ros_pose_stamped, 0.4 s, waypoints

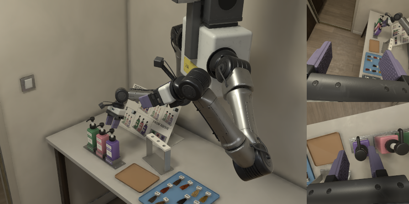R 381 -371 255, 40 19 -90, 43 -91 0, 40. L 389 354 779, 43 -75 -51, -86 -51 3, 94. Base. Camera 744 1351 1313, -29 -84 -46, -95 33 1
right_pose: {position: {x: 0.3806, y: -0.3714, z: 0.2550}, orientation: {x: -0.951, y: -0.212, z: -0.221, w: 0.050}}
right_gripper: {position: 0.0399}
left_pose: {position: {x: 0.3893, y: 0.3539, z: 0.7794}, orientation: {x: 0.759, y: -0.422, z: 0.424, w: 0.257}}
left_gripper: {position: 0.0940}
base: {forward: 0.0000, left: 0.0000, turn_left: 0.000}

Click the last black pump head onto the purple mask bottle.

right_pose: {position: {x: 0.3368, y: -0.3530, z: 0.3276}, orientation: {x: -0.951, y: -0.212, z: -0.221, w: 0.050}}
left_pose: {position: {x: 0.3892, y: 0.3538, z: 0.7791}, orientation: {x: 0.759, y: -0.421, z: 0.424, w: 0.257}}
base: {forward: 0.0000, left: 0.0001, turn_left: 0.000}
